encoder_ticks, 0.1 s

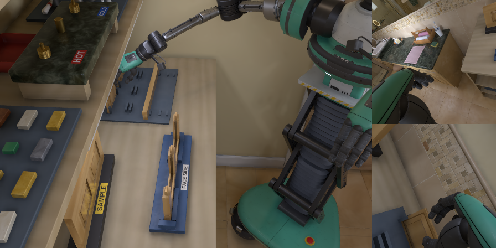R joints -6 76 -1 78 43 -32 21, 476 -677 1012, 15 -36 -92, 94 -25 25, 32, tips 15 23 124, 24 70 125, 6 70 125, -10 40 66, -21 39 60. L joints 77 45 -42 111 60 -107 47, 480 183 1291, 0 0 -100, -100 0 0, 96, tips 15 12 123, 21 -106 124, 4 -106 125, -13 -107 122, -28 -104 102. Torso joints 388. Base. Camera 1088 294 1836, -51 -51 -69, -70 71 0
1976,2908,2040,2940,2541,1687,2286,32,15,23,124,24,70,125,6,70,125,-10,40,66,-21,39,60,2921,2557,1568,3310,2728,834,2579,96,15,12,123,21,-106,124,4,-106,125,-13,-107,122,-28,-104,102,388,0,0,2048

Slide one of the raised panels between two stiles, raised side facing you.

2109,2833,1996,2889,2430,1601,2357,32,15,23,124,24,70,125,6,70,125,-10,40,66,-21,39,60,2922,2557,1568,3309,2729,833,2579,96,15,12,123,21,-106,124,4,-106,125,-13,-107,122,-28,-104,102,387,0,0,2048
